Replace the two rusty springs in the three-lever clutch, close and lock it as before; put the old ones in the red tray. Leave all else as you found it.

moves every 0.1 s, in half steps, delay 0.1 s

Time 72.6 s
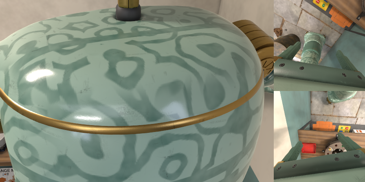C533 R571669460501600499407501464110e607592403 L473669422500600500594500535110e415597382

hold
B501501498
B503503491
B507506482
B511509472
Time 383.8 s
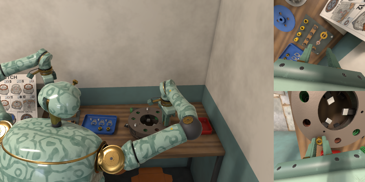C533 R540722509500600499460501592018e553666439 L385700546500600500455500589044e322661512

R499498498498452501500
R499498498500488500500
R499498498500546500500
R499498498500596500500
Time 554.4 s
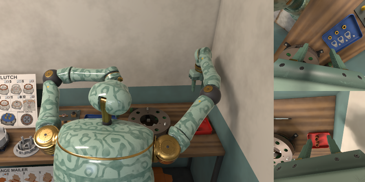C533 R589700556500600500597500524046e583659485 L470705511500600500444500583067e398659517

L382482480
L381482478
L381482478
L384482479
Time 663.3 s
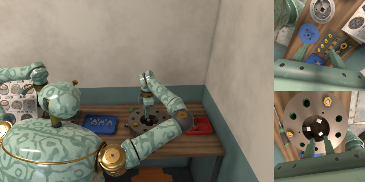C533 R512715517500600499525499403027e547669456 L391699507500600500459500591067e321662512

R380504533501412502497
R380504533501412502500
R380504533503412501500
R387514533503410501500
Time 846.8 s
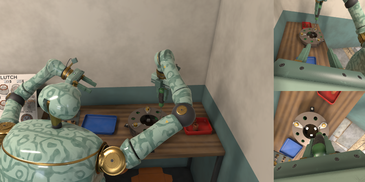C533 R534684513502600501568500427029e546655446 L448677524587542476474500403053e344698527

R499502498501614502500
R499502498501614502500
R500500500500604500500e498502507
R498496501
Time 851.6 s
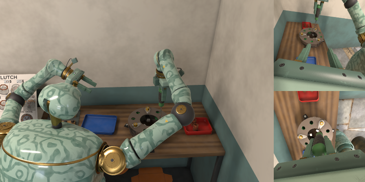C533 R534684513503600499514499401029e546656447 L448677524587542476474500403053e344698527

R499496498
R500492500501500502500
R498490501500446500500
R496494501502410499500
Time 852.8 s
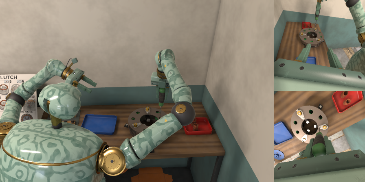C533 R534684513500600502599501485029e546653445 L448677524587542476474500404053e344698527

R501498496500392500500
R501498497500392500500
R501498497500392500500
R501498497500392500500
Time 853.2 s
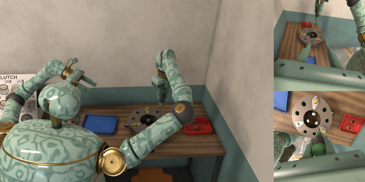C533 R534684513497600502581501559029e545652444 L448677524587542476474500404053e344698527

R501498497500392500500
R499500498502398499500
R499502498502434499500e503506503
R500502500500474500500
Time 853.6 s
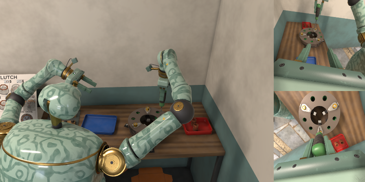C533 R534684512496600500520501598029e544650444 L448677524587542476474500404053e344698527

R501502504
R500502506
R499502509
hold
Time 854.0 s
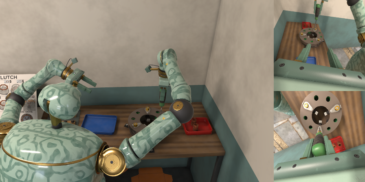C533 R534684513496600498515502599029e544650445 L448677524587542476474500404053e344698527

R501504502
R500504494
R500502494
hold
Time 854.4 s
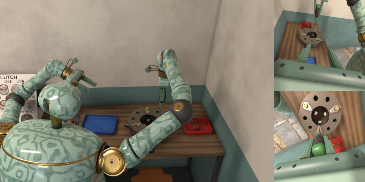C533 R534684513496600500515501599029e544651445 L448677524587542476474500404053e344698527

hold
R500502500498550501500
R500502500498598501500
R499502498500622500500
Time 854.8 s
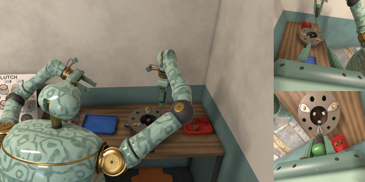C533 R534684513496600500537501593029e545651444 L448677524587542476474500403053e344698527

R499502498500624500500
R499502498501624502500
R499502498499624503500
R499502498499624503500
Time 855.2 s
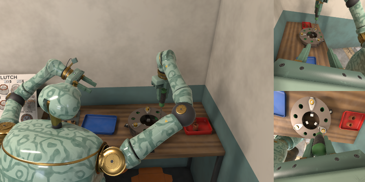C533 R534684513498600503595501531029e546654444 L448677524587542476474500404053e344698527

R499502498501624502500
R499502498501624502500e506516511
R497502499499624503500
R497502499499626503500
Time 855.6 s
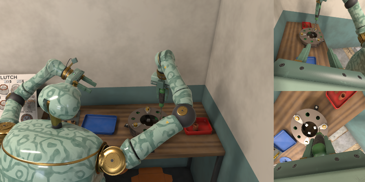C533 R534684513501600502584500447029e547656446 L448677524587542476474500404053e344698527

R497502499501620502500
R497502499501588502500
R497504499501556502500
R497504499501540502500
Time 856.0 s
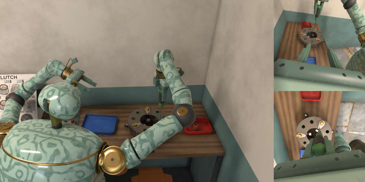C533 R534684513503600500525499403029e547658448 L448677524587542476474500404053e344698527

R498504501501534502500
R500504500499526503500
R500504500501518502500
R499504498501514502500
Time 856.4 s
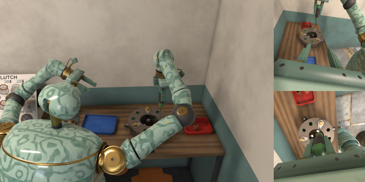C533 R534684513503600499507499400029e547658448 L448677524587542476474500404053e344698527

R498504501501514502500
R498504501499514503500
R498504501501514502500
R499504498501514502500
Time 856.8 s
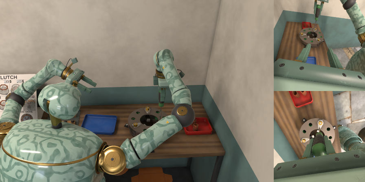C533 R534684513503600499500499400029e547658449 L448677524587542476474500404053e344698527

R500500500500496500500
hold
hold
hold
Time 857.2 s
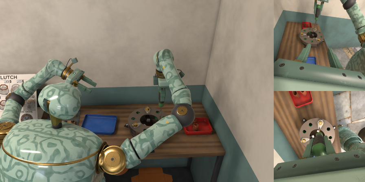C533 R534684513503600499501499400029e547658449 L448677524587542476474500403053e344698527

hold
R500498500500492500500
R497494499500484500500
R489482499501484502500
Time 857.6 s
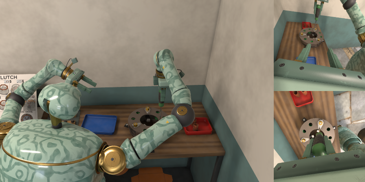C533 R534684513503600499505499400029e547658449 L448677524587542476474500404053e344698527

R473474502501484504500
R435476507505470509500
R401484511507456515500
R384490513508448518500
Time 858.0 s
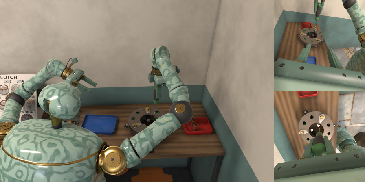C533 R522680514497600502527503404029e544656452 L448677524587542476474500404053e344698527

R382490511509446520500
R382490511511446520500
R382490511514446518500
R380490512516446518500
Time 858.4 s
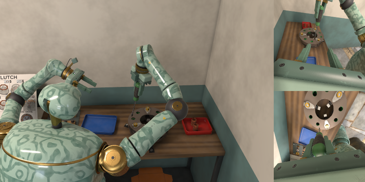C533 R498678517482598505561515422029e540659460 L448677524587542476474500404053e344698527

R382488511518446517500
R382488511520448517500
R382488513522448516500 L494496500
R380488514522448516500 L466480505
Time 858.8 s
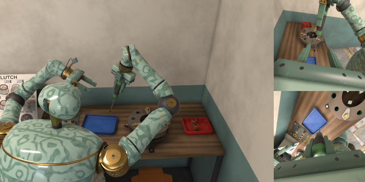C533 R476676519470595509580530448029e536661468 L448677524587542476474500404053e344698527

R388488511522452516500 L446470509
R426492505516470510500 L481488500
R473496500 L534512487
L544518486
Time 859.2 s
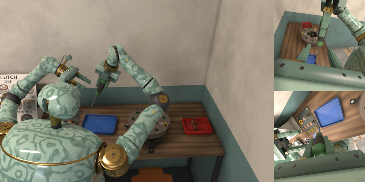C533 R457674521460591511588541476029e527663477 L443674525587542476474500403053e340697525

R504498499501500502500 L519508494
hold
hold
L501498497
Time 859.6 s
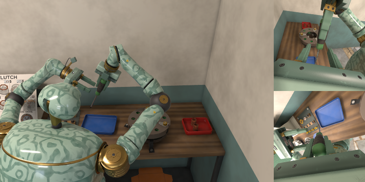C533 R458674521459591511587542476029e527664477 L447676524587542476474500403053e344698526

hold
hold
R501498497
hold
hold
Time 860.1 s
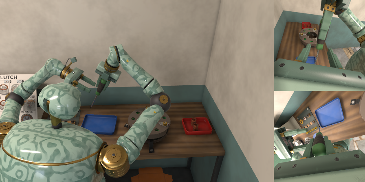C533 R458674521459591511587542476029e527664477 L447676524587542476474500404053e344698526

hold
B500499499
B502496492
B505488478
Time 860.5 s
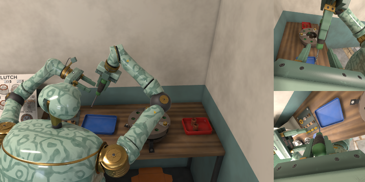C533 R459674521459591511587542476029e528664477 L448676524587542476474500404053e344698527

B508479462
R508500499 B510471448
B512465437
B513461430
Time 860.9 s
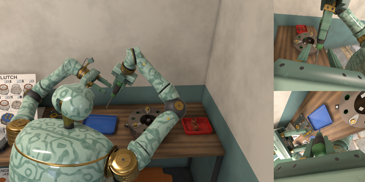C533 R482674516461591516584542466029e542664466 L472676520584542466462500407053e364698534

B513460427
B513460428
B512463433
B511468442
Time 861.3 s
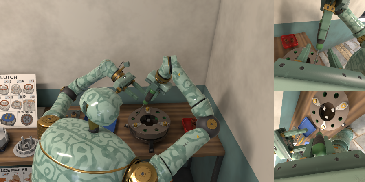C533 R522674500465591524575543449029e570664439 L512676506575542449444500417053e409698542

B509475454
B507483468
B503491484
hold
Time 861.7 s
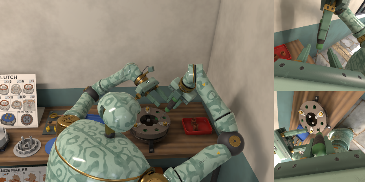C533 R543674486468590528568543440029e585664418 L534676494568543440434500425053e440698542

hold
hold
hold
hold
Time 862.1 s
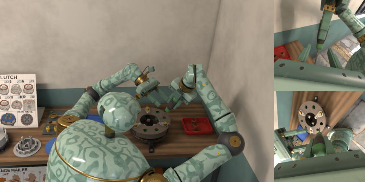C533 R542674486468591528568542440029e585664416 L534676494568542440434500425053e442698541

hold
hold
hold
L510504486500498500500
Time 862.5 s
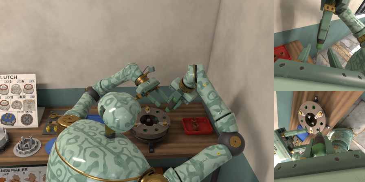C533 R543674486468591528568542440029e585664416 L534676494568542440434500425053e442698541

L521510474
L526514470
L524514475
L522514478
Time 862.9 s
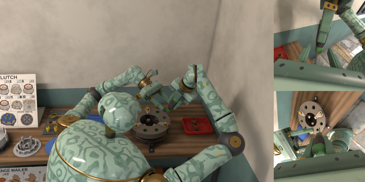C533 R543674486468591528568542440029e585664416 L538678489568542441435500424053e445698541

L521512481
L515508487
hold
hold
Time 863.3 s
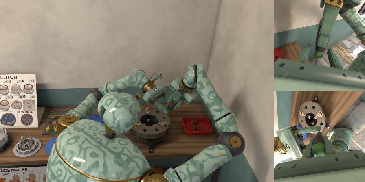C533 R543674486468591528568542440029e585664416 L542681486568542441435500424053e449699540

L497498499498500501460
L497498499498500501460
L499498498500500500462
hold
